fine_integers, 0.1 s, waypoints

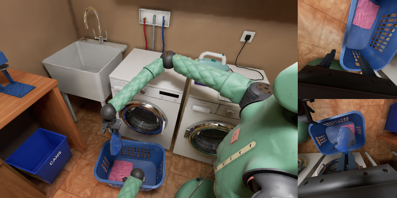R 781 -56 694, 1 -5 -100, 96 27 0, 7. L 544 61 390, 4 -19 -98, 27 -94 20, 71. Camera 365 422 1549, 26 -69 -68, -93 -38 3
78099,-5582,69364,18789,24695,-461,685,54371,6145,38979,29144,4016,172,7100

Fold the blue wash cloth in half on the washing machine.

78118,-5650,69390,18793,24693,-463,735,54373,6078,38959,29166,3891,179,7100
